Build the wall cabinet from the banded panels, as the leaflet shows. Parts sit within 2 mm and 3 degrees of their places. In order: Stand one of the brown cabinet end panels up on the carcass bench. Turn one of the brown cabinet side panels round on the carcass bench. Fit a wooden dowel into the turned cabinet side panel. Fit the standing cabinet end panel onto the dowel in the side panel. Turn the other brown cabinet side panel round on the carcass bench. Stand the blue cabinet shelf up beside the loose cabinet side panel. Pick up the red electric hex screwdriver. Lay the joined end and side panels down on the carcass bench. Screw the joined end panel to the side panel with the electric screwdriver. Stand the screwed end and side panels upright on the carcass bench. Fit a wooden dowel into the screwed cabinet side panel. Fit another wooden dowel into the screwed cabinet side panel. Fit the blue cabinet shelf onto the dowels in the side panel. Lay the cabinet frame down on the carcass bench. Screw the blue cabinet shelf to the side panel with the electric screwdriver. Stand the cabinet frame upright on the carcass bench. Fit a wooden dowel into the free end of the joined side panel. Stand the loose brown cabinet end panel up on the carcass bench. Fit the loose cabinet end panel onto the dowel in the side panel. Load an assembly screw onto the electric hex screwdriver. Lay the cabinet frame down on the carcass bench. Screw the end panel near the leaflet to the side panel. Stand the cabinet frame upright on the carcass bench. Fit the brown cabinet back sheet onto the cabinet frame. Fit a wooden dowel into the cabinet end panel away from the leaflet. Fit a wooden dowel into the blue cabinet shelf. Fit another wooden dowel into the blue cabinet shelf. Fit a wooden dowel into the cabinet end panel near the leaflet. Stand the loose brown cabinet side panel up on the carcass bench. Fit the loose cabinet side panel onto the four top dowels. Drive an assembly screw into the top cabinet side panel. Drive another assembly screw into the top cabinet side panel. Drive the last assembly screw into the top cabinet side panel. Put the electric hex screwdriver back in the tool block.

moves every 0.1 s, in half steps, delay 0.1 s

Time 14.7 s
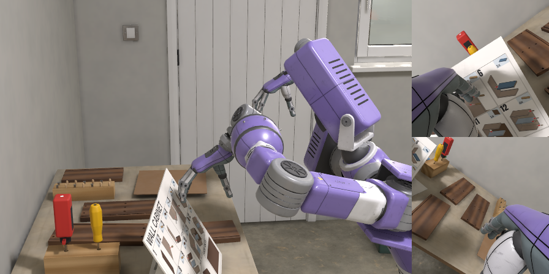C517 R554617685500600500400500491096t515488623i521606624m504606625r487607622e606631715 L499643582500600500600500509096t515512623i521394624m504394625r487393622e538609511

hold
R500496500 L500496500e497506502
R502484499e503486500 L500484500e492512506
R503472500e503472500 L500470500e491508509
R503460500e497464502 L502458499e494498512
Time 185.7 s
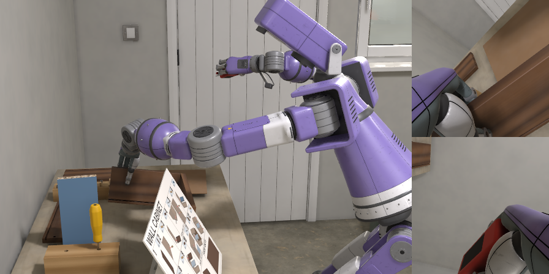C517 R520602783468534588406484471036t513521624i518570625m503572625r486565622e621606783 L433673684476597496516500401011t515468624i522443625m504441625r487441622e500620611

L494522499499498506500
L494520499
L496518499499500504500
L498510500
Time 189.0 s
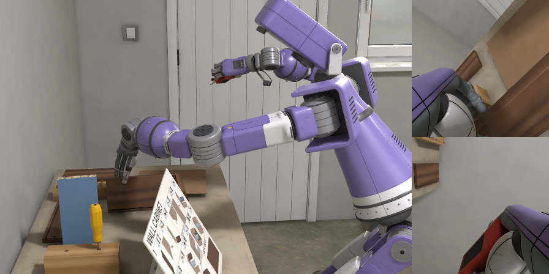C517 R514606776465548580407489466036t513521624i518570625m503572625r486565622e615607784 L431668683473596495517500401036t515479625i521428626m504428626r488428622e500619611

R462524451475484479500 L523444461508474499500
R462524451475482479500 L528452451510468499500e513476417
R462522453474482481500 L528458451512468500500
R459524454475484479500 L529458449512466498500
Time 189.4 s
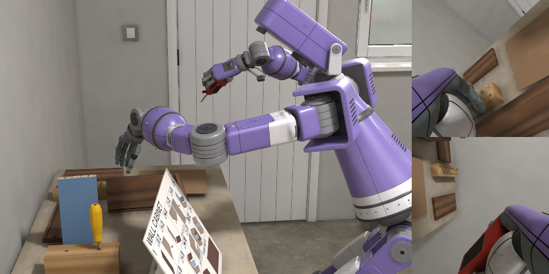C517 R506612765465568564411496455036t513521624i518570625m503572625r486565622e602608783 L436656674473596496536507407036t515479625i521428626m504428626r488428622e501614597

R461522455476484479500r501500500e447498487 L526458451512466498500
R459524454474484481500 L526458451510466499500
R460524453474484481500 L529458449510466499500
R459526454476484481500 L528462451510468497500
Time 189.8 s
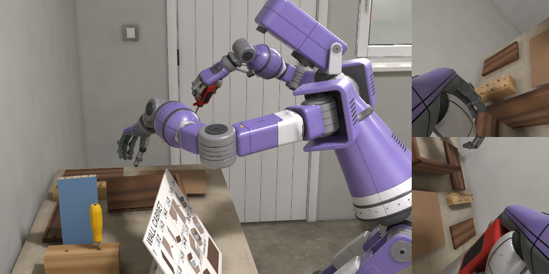C517 R497619754470584546417501445036t513521624i518571625m503572625r486565622e590608780 L442646664474596498558514420036t515479625i521428626m504428626r488428622e506610582

R457526454474482481500 L528458451512466498500
R459526454474482481500 L528458451512466500500
R459524454474484481500 L528458451510468499500
R457526454475484479500 L529458449510468499500
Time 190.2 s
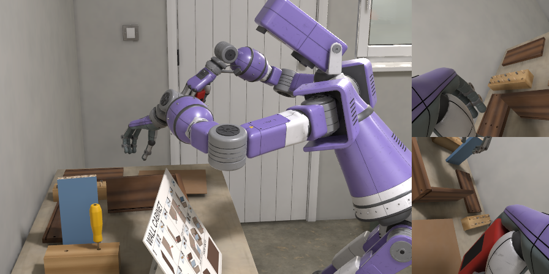C517 R488625743480595525425501434036t513521624i518571625m503572625r486565622e577611774 L449637653474597500577521439036t515479625i521428626m504428626r488428622e512608572

R459526454476484479500 L526460451510468499500
R457526454476484481500 L526458451510466497500
R459524456476484483500 L528458451512466498500
R468520466482488486500 L528460453510468499500
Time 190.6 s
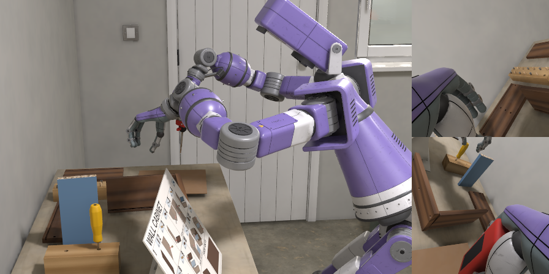C517 R479632732494600504434499425036t513521624i518571625m503572625r486565622e563612765 L455628642475597502590524463036t515479625i521428625m504428626r488428622e518605564

R479514475487492490500 L526460453510470499500
R489506489495496495500 L521468462508474499500
L515478474504482499500
L508488487502492500500
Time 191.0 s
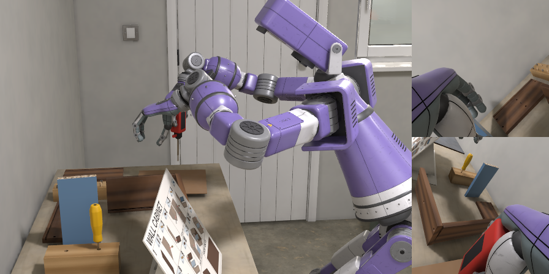C517 R475635727501600496438497421036t513521624i518571625m503573625r486565622e556612757 L460620633474597504595526484036t515479625i521428626m504428626r488428622e523602559

L502496496
R500498500
hold
hold
B507499504
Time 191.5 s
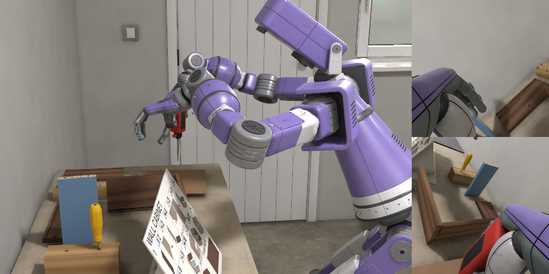C517 R475635727500600496438497421036t513521624i518571625m503573625r486565622e556612757 L461619632474596504595526486036t515479625i521428626m504428626r488428622e524601559

B519497512
B533494520
R491504505498500498500 B545493526
B553492532
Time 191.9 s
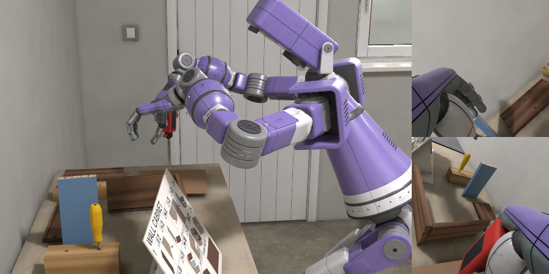C517 R464634727500600496442497419036t513521624i518570625m503573625r486565622e546612760 L453619630474596503596527490036t515479625i521428626m504428626r488428622e520601560

B557491535
B560491537
B560491536
B555492533
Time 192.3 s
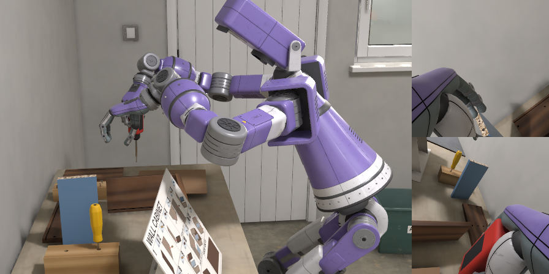C517 R434634724501600496451497413036t513521624i518570625m503573625r486565622e514612765 L434619627474596500596526501036t515479625i521428626m504428626r488428622e509601564

B545493527
B535495522
B522497514
B509499506
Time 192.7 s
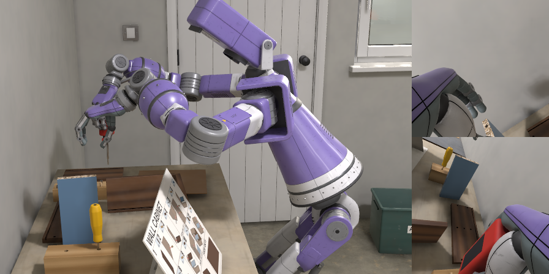C517 R412635719502600496458497409036t513521624i518571625m503573625r486565622e486612766 L420619623474597498596526508036t515479625i521428626m504428626r488428622e499601566

hold
R507494498
hold
hold
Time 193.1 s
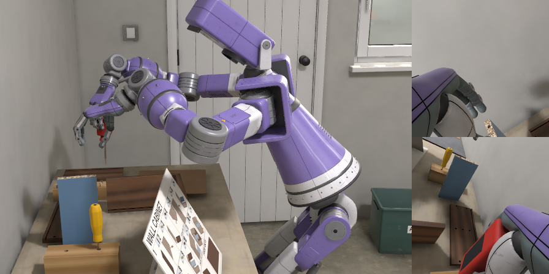C517 R412634718502600496458497409036t513521624i518571625m503573625r486565622e483612766 L420619622474596498596526509036t515479625i521428626m504428626r488428622e498601566

hold
hold
hold
R495516496 L501498498
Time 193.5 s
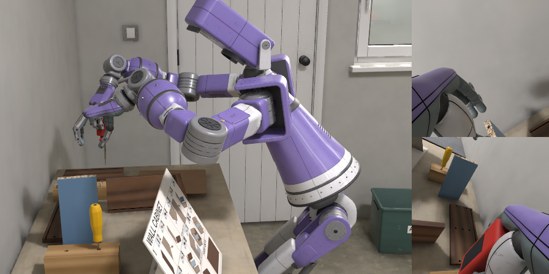C517 R412635718502600496458497409036t513521624i518571625m503573625r486565622e483612766 L420619622474596498596526509036t515479625i521428626m504428626r488428622e498601566

R488534491 L500496496
R486538491
R490530492t506549478m500480492r502499499
R495518496 L503500499
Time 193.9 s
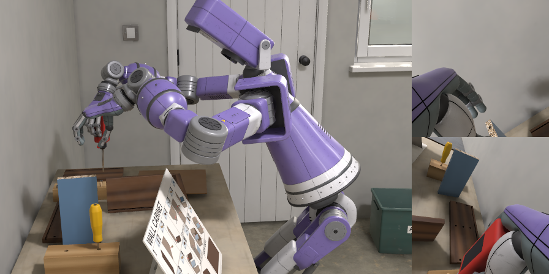C517 R409641717502600496458497409036t513521624i518571625m503573625r486565622e482614764 L420619622474596498596526509036t515479625i521428625m504428626r488428622e498601566

R498504499
Rm502481492r502497499
hold
R500500500
R497508497
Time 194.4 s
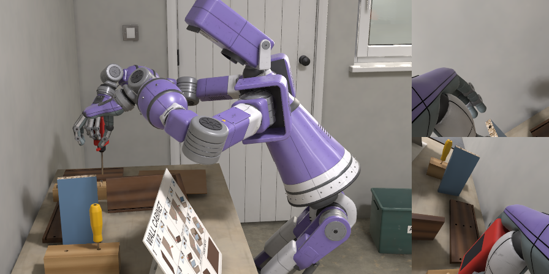C517 R409643717502600496458497409036t514521624i518570625m502572625r486564621e482615764 L420619621474596498596526509036t515479625i521428626m504428626r488428622e499601566

R494514493
R494516493498500499500
R495514496
R498512499
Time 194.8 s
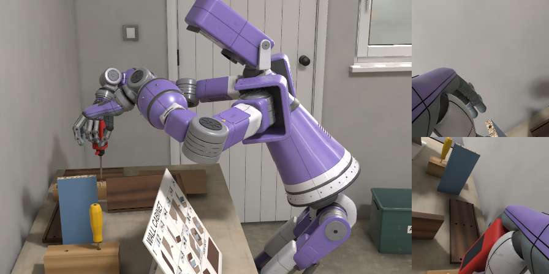C517 R408647716502600495458496409036t514521624i518570625m502572625r486564621e482617762 L420619621474596498596526509036t515479625i521428626m504428626r488428622e499601566

R500510500
R500510500
R500510500
R500508500
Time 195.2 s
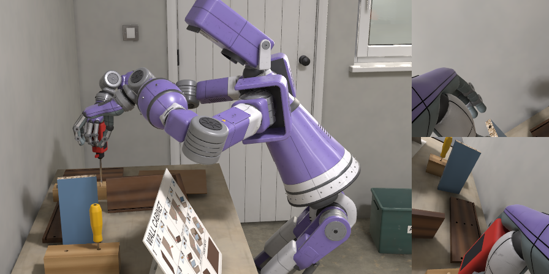C517 R407649715502600495458496409036t514521624i518570625m502572625r486564621e482618762 L420619621474596498596526509036t515479625i521428626m504428626r488428622e499601566

R500510500
R498510499
hold
R498508499t504549477i502468487
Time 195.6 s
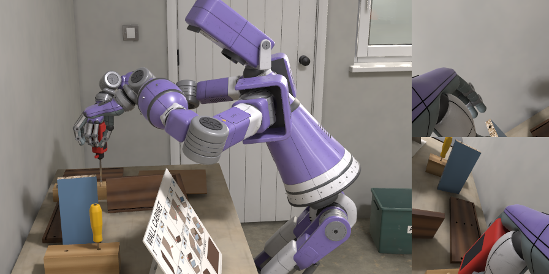C517 R407649715502600495458496409036t514521624i518570625m502572625r486564621e482618761 L420619621474596498596526509036t515479625i521428626m504428626r488428622e499601566

hold
R499508502
R501508503
R503508503
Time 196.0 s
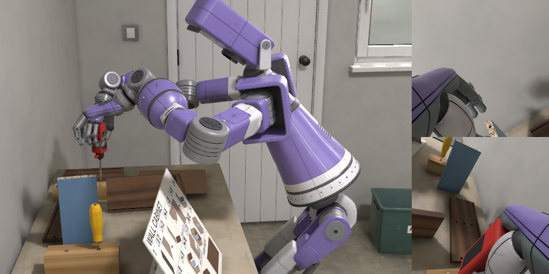C517 R407649715502600495458496409036t514521624i518570625m502572625r486564621e481618761 L420619621474596498596526509036t515479625i521428626m504428626r488428622e499601566

R503508503
R503508503
R504508501
hold
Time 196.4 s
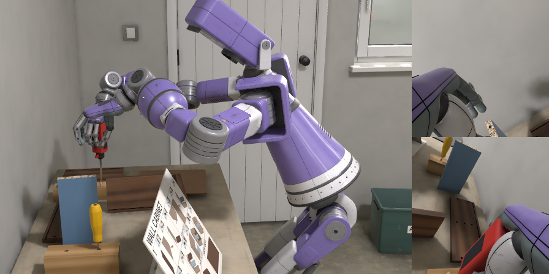C517 R408649716502600495458496409036t514521624i518570625m502572625r486564621e482618762 L420619621474596498596526509036t515479625i521428626m504428626r488428622e499601566

R500508500
hold
hold
R499508502
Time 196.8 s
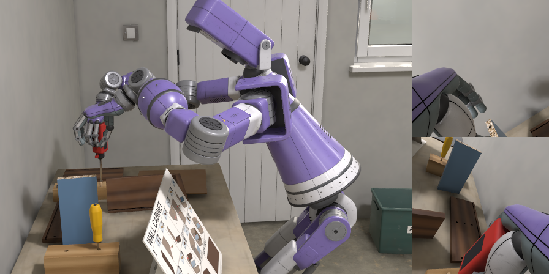C517 R407649715502600495458496409036t514521624i518570625m502572625r486564621e482619762 L420619621474596498596526509036t515479625i521428626m504428626r488428622e499601566

hold
hold
hold
hold
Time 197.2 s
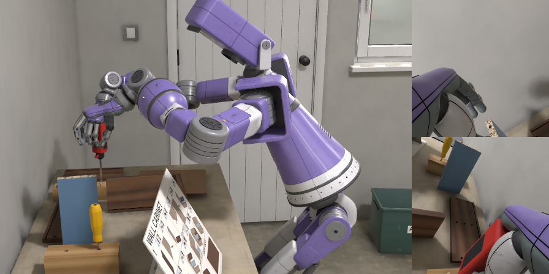C517 R407649715502600495458496409036t514521624i518570625m502572625r486564621e482618762 L420619621474596498596526509036t515479625i521428626m504428626r488428622e499601566

Rt503549478r502498500
hold
hold
Rr502500500
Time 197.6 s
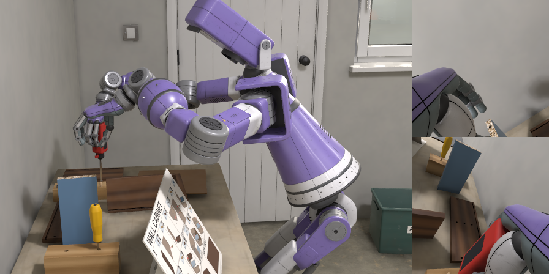C517 R407649715502600495458496409036t513521624i518570625m502572625r486564621e482618762 L420619621474596498596526509036t515479625i521428626m504428626r488428622e499601566

hold
hold
hold
Rr502498500
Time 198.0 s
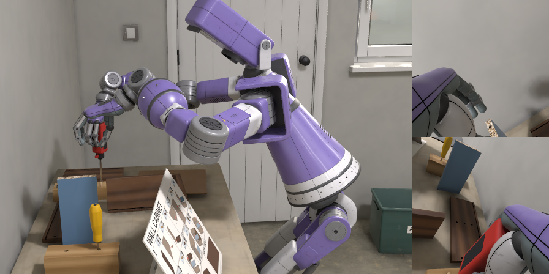C517 R407649715502600495458496409036t513521624i518571625m502572625r486565621e482618762 L420619621474596498596526509036t515479625i521428626m504428626r488428622e499601566

hold
R500506500
R500502500501500498500r502500500
R500494500
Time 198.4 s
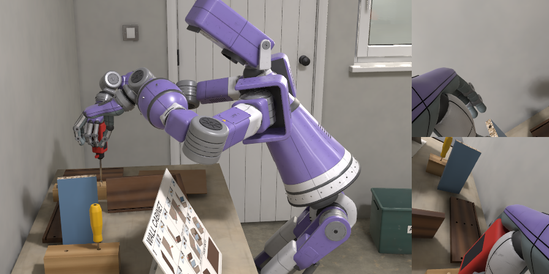C517 R407649715502600495458496409036t513521624i518570625m502572625r486564621e482618762 L420619621474596498596526509036t515479625i521428626m504428626r488428622e499601566

R502484501
R500474500
R500470500
R500470500 L500500500
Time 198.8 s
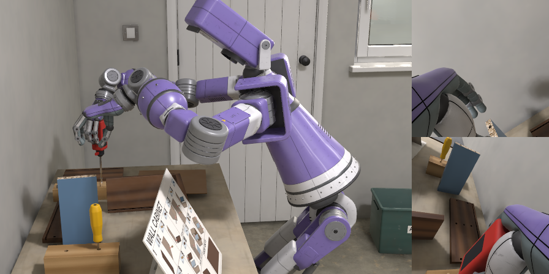C517 R407646716503600495458497409036t513521624i518571625m502573625r486565621e481617762 L420619621474596498596526509036t515479625i521428626m504428626r488428622e499601566

R500472500
R501474498
R501472498
R500470500
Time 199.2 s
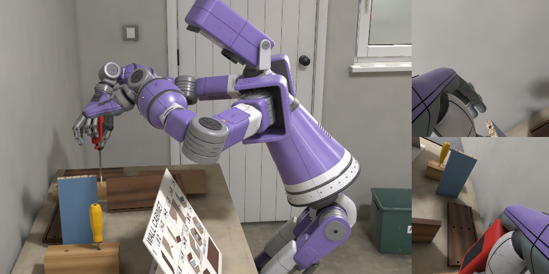C517 R407640715503600495458496409036t513521624i518571625m502573625r486565621e481614761 L420619621474596498596526509036t515479625i521428626m504428626r488428622e499601566

R500470500
R500474500
R500486500
hold
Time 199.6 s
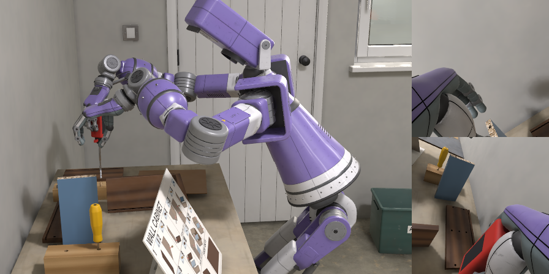C517 R407635715503600495458496409036t513521624i518571625m502573625r486565621e480611761 L420619621474596498596526509036t515479625i521428626m504428626r488428622e499601566

hold
R519490496500492504500 L498506516499508497500t500503500i500497500m500497500r500497500
R536480495501482509500e515504529 L494512532498518495500
R550474493501474513500e520504538 L491516546498526495500
